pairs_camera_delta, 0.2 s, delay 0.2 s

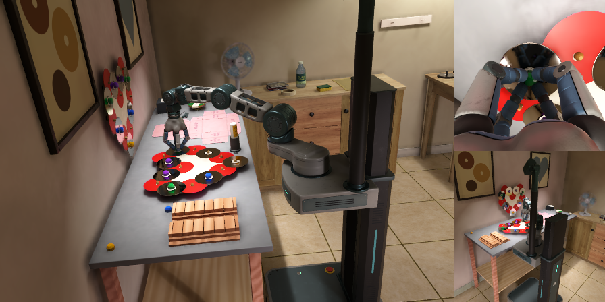R -248 -23 1918, 3 89 45, 26 43 -86, 17, tips 0 -17 155, 19 0 157, 0 19 157, -17 0 155. Base. Camera 793, -9 -91 -41

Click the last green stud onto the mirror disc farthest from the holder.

position x=+1 y=+14 z=+6 rotation rx=+0.0 ry=+0.0 rz=-0.1 grip=-15 thumb thumb_x=+0 thumb_y=+9 thumb_z=-4 index index_x=-21 index_y=+0 index_z=-12 middle middle_x=+0 middle_y=-21 middle_z=-12 ring ring_x=+17 ring_y=+0 ring_z=-9 | base forward=+0 left=+0 turn_left=+0.0
